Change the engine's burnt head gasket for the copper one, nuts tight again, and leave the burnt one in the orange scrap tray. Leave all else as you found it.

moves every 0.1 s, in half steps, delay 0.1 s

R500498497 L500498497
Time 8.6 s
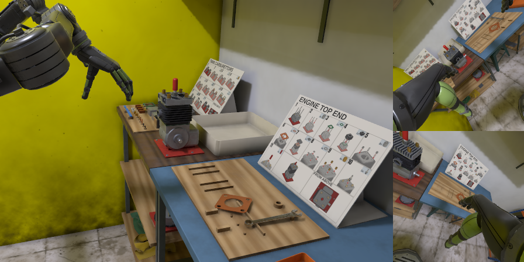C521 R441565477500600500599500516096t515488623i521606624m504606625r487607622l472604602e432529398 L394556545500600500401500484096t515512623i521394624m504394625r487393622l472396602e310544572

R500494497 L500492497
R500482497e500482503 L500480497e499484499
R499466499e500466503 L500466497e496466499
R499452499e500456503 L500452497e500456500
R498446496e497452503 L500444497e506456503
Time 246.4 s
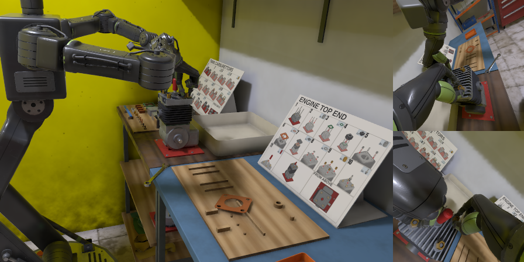C521 R496582565503599510579492561001t515536624i517558626m507544571r490540563l479539556e475545468 L474584575509598485429517568000t515464624i516441625m506456571r491460563l479461557e398521649

R498496499500464500500m500500497r500500497l500500498 L496498499501462503500i502512496m500500497
R498498499500462500500t501512496m500500497r500500497l500500498 L496498499503460503500m500500497r500500497l500500498
R498498499500456500500 L496500499502454505500m500500497l500500498
R496498499500452500500i501486495m500500497r500501497l500501498e498492487 L496500499502448507500m500500497r499500497l500500498
R498498499500450500500 L496498499502446507500
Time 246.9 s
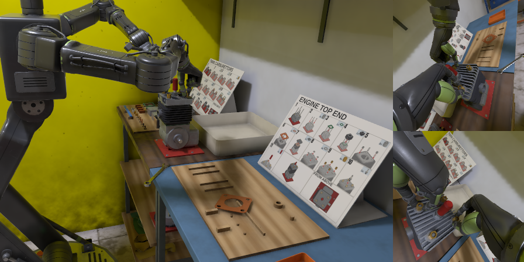C521 R496582565499600510550492586001t515536624i517559626m507544567r490540559l479540553e475544463 L473584575510599490407512535000t515463624i516440625m506456566r491460559l479461553e401513645

R498498499500442500500 L498498499502436507500m500500497r499499498l500499499
R499498497500430500500m500500497r499501499l500501499 L498500499502424507500
R498498499500422500500 L498500499500416506500e560488445
R498498499500416500500 L498500499499410504500m500499499r500499499l500499499
R498498499501412498500m500501499r500501499 L498498499502406501500
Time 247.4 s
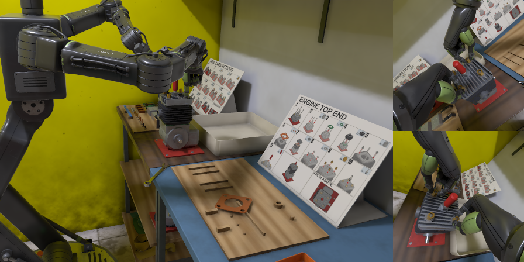C521 R496582565494600507486492599001t515536624i516559626m507544563r490541557l478541552e475547470 L474584575509600496407507464000t516464624i516441625m506456564r490459557l478460552e414512634

R497498501501410498500 L497498501502404501500e567500416
R497496501500414500500 L497498501500408500500r500498499l500499499
R497496501500426500500 L497498501500422500500
R496496501501448498500e494472574 L497498501502444501500
R496496501499474497500 L497498501502472501500
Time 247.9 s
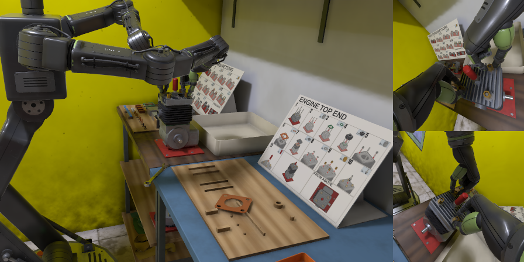C521 R496582565491600503425491565001t515535624i516558626m507545562r490542556l478542551e475544493 L474584575508600503457506410002t515465624i516442625m506455563r490457556l478458550e428514616

hold
hold
hold
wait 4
R496496499500502500500t501507498i501492498 L497500503500502500500t501492498i501506498
R496496499500506500500t500501500i500499500 L497500503500506500500t500499500i500501500
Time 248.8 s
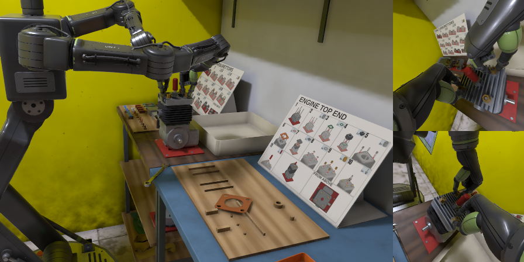C521 R496582565492600502423492563001t515535624i516558626m507545562r490542556l478542551e475543494 L474584575508600504460507409002t516465624i516442625m506455563r490457556l478458550e428514615

R496496499500520500500t500498500i500502500 L497498503500520500500t500502500i500498500e491490514
R496496499500538500500t500496500i499503500 L497500501500538500500t500503500i500496500
R496498499500566500500i500503500 L497500501500566500500
R496500499500590500500 L496498501498590499500i500499500e447494576
R496498499500594500500i500502499m500499504r500500503l500499502e498490401 L496496501498594499500t500501500
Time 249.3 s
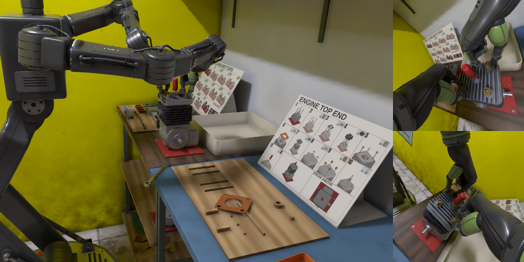C521 R496582565492600504453493588007t514531624i515562626m507545562r490542556l478542551e476546476 L474584575508600501428506431007t516469625i516438625m506455563r490457556l478458550e420512626

R494498498500586500500m500499505 L496496501498588499500m500500502r500501501l500501501
R496496499502580501500m500499505r500500503e496470447 L497498501499582497500i499500500r500501502
R496500501502576501500m500499505l500500502 L497498501499576496500
R496498501502574501500m500499505r500500502e497486484 L497498501498574493500m500500502r500500502l501500501e447508545
R494498500502568501500m499500505l501498503e499514497 L497498501498568493500l501500501
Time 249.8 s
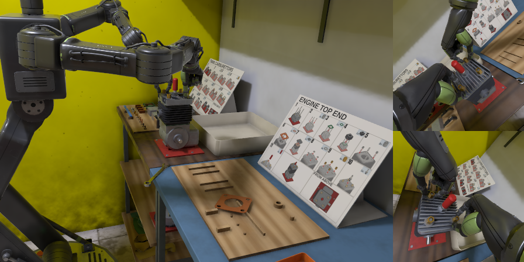C521 R495582565497600509529492595008t515531624i515564625m507543569r490542560l478541554e475539463 L473584575508600494400508503008t516469625i515438625m506455565r490458557l478459551e405514643

R496498499500556500500m499500502r500497504l501498503e500530511 L499496502498554493500m500501501
R498498499500542500500m500500502r500498504l501499504e501528515 L500496500496540494500l500500501
R501498498500536500500m500500502e500528517 L498498499498534495500i500502500e489480500
R498498499500534500500r500500502e501528522 L498498499498534495500
R498498499500534500500l500500501 L498498499497534497500
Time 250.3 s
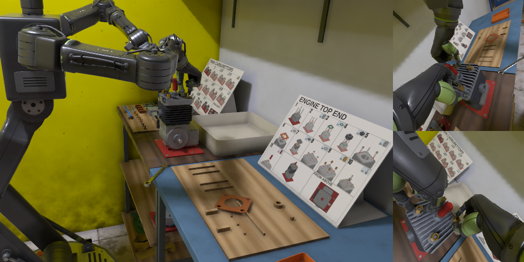C521 R495582565501599510568492573007t515531624i515564625m506543574r490540565l479539559e475546466 L473584575510599489412514546008t516469625i515437626m506456566r490458559l478459553e399510645

R496498499500534500500r500500501 L498498499498534495500
R496496499500536500500 L500496500499536496500i501503499e500546517
R498498499500540500500 L498498499501538498500i501502499
R497498501500540500500 L498500499498542499500i500500499e503592522
R496498501500530500500 L498498499498534499500
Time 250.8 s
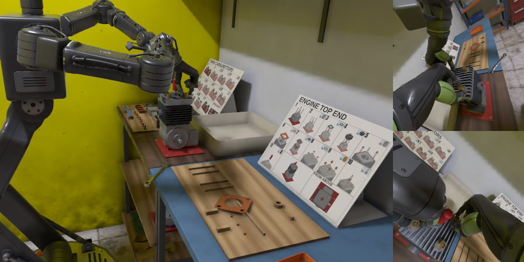C521 R495582565504599510589492545008t515531624i515564625m506543574r490540566l478539560e476547473 L474584575508598484433517572007t516469625i516439625m506456566r490458559l478459553e399522649

R498498499498514499500
L497496497501504498500i500500501
R498498495500500500500
R497498497
R498498499500502500500t500504500i500496500 L498498499500506500500t499494500i500505500m500500508r500502507l501502507
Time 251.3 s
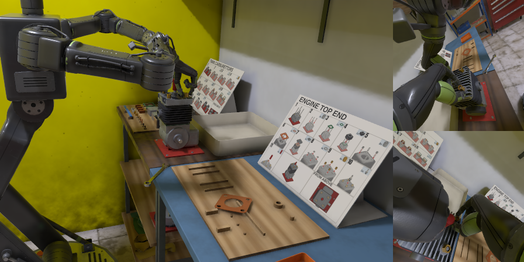C521 R495582565505599509593492535008t515531624i515564625m506543574r490540566l478539560e476547475 L474584575507598483441518579008t516469625i516438626m506456566r490458559l478459553e399526649

R500498500500508500500 L500500500500518500500
R500498500500508500500t500504500i500496500 L499500497500520500500t499494500r500501506
Rt500504500i500495500 Li500500499
R496496499500492500500t501500500i500499500 L496498499500492500500t500495498i501507498
R497496497500476500500t501505498i501495498m500500499r500500499l500500499 L496498499500476500500t501490496i502512496m500500497r500500497l500500498
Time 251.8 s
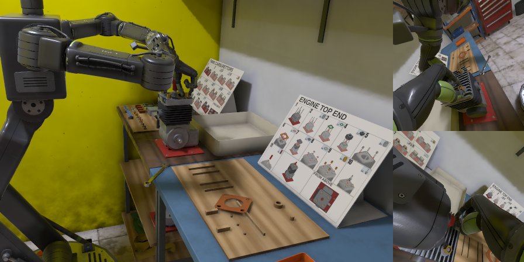C521 R495582565505600508594492532002t514535625i515560626m506543574r490540566l478539560e476547476 L474584576505598482449518584002t515465625i515439626m506456574r490460566l479461560e400529649

R499498497500466500500t502510496i502490496m500500497r500500497l501500497 L497498497502466501500t502487495i503516495l501500497
R499498497500464500500t501512496i502487495 L497498497502462501500m500500497r500500497e494442493
R498496499502462501500i502488496m500500497r500500497l501501497 L497498497501462503500m500500497r500500497l501499497
R498496499502462501500m500500497r500500497l501501497 L496498499501462503500m500500497r500500497
R499498497501464498500m500500497 L494498498503462503500m500500497r500500497l500500498e507458481
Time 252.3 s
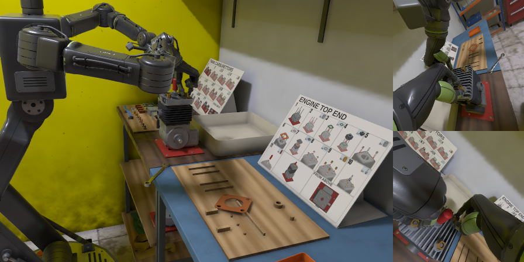C521 R495582565502600510579492561000t515536624i516559625m506544571r490540562l479539556e475547468 L474584575509598485425516564000t515464624i517441626m506456570r490460562l479461556e399513646

R498498499501460498500m500500497r500500497l500500498 L494500498502456505500m500500497r500500497l500500498e506496496
R498498499500452500500 L496500499502448505500
R498498499500446500500m500500497r500501497l500500498e499486485 L496498499502442505500i501514495m500500497r500499497l500499498
R498498499500440500500 L496498499502438507500
R498498499500432500500m500500497l500501498 L498500499501430509500t503488496m500500497l500499498
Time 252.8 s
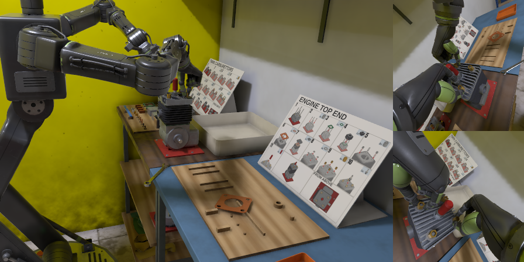C521 R495582565499600510545492589000t515536624i516559625m506544567r490540558l479540553e475546463 L473584575510599492404512524000t515463624i516441626m507456565r490459558l479460553e403514644

R498498499500426500500 L498500499501422509500e555492454
R497498501501418498500m500501498r500501499l500501499 L496500499501416504500m500499498r499499499l500499499
R497498501501414498500 L496498499499410502500
R497498501500410500500 L498498499500406500500e567494420
R497498501500408500500m500501499r499501499l500501499 L497498501502406501500
